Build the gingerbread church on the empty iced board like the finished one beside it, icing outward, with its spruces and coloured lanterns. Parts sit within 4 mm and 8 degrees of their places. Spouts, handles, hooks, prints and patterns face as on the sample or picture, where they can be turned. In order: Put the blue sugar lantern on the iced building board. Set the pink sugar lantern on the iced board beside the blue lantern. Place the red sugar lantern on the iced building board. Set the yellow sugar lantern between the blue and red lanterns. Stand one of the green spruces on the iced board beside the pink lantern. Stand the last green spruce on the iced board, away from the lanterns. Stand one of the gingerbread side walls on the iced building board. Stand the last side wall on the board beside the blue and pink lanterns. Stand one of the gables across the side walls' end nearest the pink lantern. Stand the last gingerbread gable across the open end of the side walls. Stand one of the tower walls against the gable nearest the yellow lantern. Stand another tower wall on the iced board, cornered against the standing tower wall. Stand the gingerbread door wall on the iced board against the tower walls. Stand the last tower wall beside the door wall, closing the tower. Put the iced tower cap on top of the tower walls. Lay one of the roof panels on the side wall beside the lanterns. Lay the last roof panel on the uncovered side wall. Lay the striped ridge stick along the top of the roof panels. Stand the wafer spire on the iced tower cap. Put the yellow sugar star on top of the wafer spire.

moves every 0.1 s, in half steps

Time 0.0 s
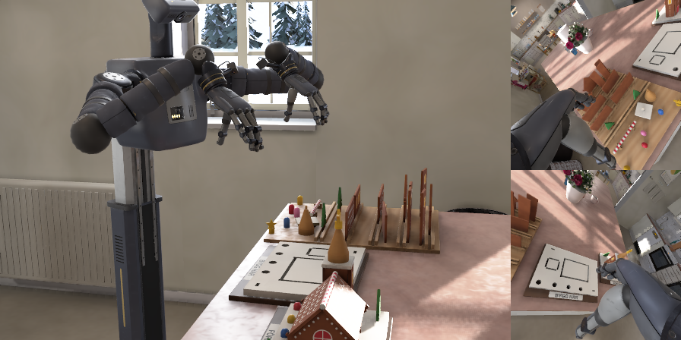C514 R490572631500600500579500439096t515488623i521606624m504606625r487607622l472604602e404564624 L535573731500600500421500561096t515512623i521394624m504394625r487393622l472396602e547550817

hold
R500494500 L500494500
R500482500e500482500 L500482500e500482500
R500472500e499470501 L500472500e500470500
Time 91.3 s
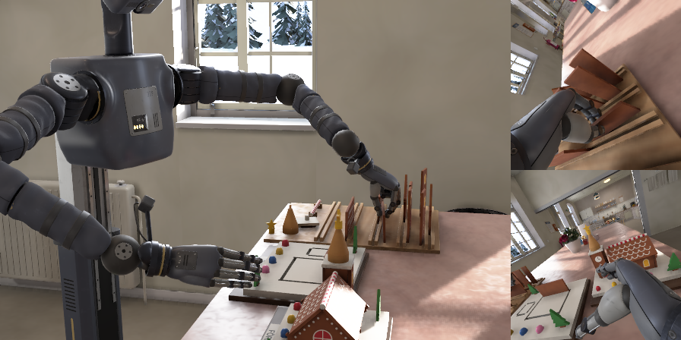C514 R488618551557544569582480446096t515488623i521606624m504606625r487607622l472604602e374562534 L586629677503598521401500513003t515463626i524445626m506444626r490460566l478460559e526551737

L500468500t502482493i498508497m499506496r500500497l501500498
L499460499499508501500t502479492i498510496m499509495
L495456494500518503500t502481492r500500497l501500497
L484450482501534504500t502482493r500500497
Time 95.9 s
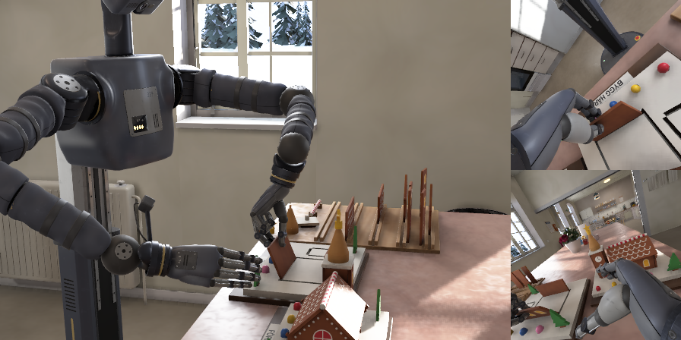C514 R488618551557544569582480446096t515488623i521606624m504606625r487607622l472604602e374562534 L513627608525593472593469480001t515460625i524445625m506444625r490457556l478458551e528556689

L520496493510500529500
L520498493508500527500
L520500495507500526500
L517504495507500523500
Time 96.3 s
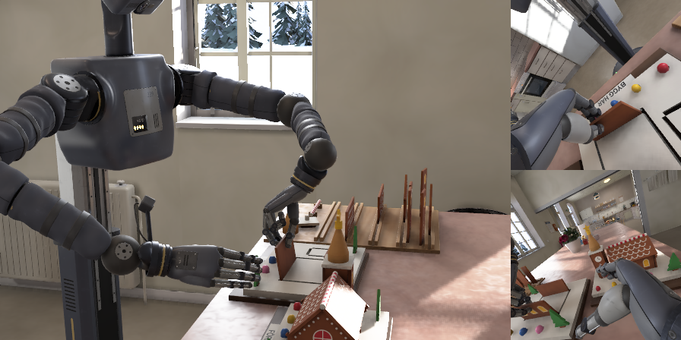C514 R488618551557544569582480446096t515488623i521606624m504606625r487607622l472604602e374562534 L516627607505597478597490478001t515460625i524445625m506444625r490457556l478458551e526560684

L514504495505500517500
L509506498502500511500
L506506500501500507500e495500488
L503508500
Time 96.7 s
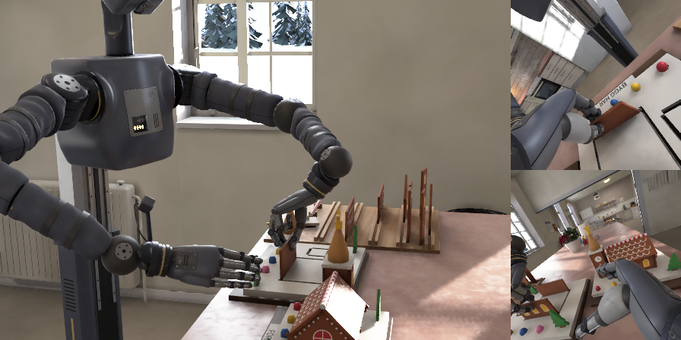C514 R488618551557544569582480446096t515488623i521606624m504606625r487607622l472604602e374562534 L518628606494598480598501478001t515460625i524445625m506444625r490457556l478458551e523562679

L500506500
L499504501
hold
hold
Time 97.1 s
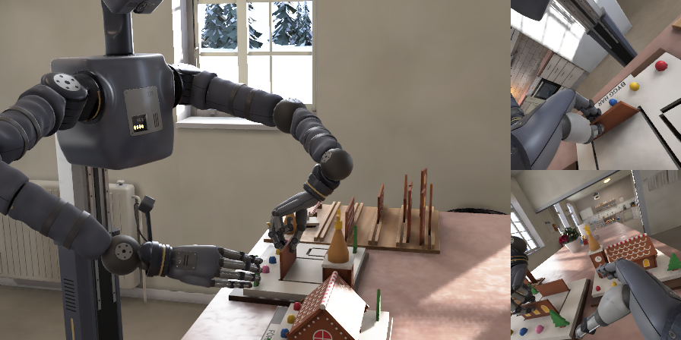C514 R488618551557544569582480446096t515488623i521606624m504606625r487607622l472604602e374562534 L518629606494598480598501478001t515460625i524445625m506444625r490457556l478458551e523563679

L500500500
Lt502486495i498508497m500506497
L500498500t501495498i499503499m500502499
Lt500501500i500499500m500499500
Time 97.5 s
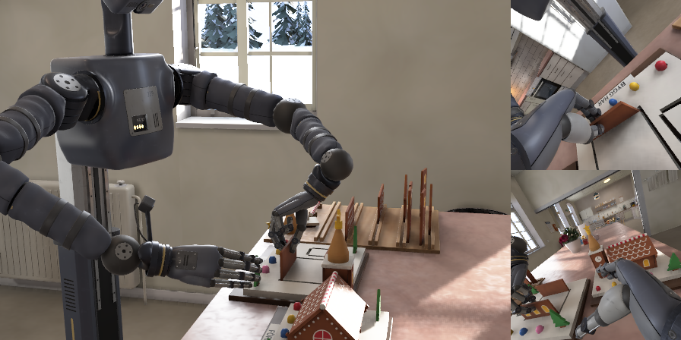C514 R488618551557544569582480446096t515488623i521606624m504606625r487607622l472604602e374562534 L518629606495598480598501478002t515461625i524445626m506443625r490457556l478458551e523563679

Lt500502500i500498500m500498500
Lt500503500i500497500m500497500
Lt500504500i500496500m500496500
Lt500506500i500495500m500495500r500502504l500502504
